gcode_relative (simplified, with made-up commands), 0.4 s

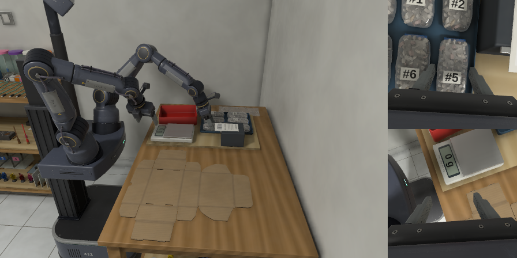R 358 -88 162, 12 45 -88, 97 -26 0, 80. L 655 125 40, 41 0 -91, 0 -100 1, 65. Base. Camera 659 -1197 741, -7 87 -48, 100 8 0

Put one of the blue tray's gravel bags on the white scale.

T1 G91 G1 X0.3 Y-0.4 Z-0.1
T2 G91 G1 X0.2 Y-0.5 Z-0.1 A0.2 B-0.2 C0.0 S48.7
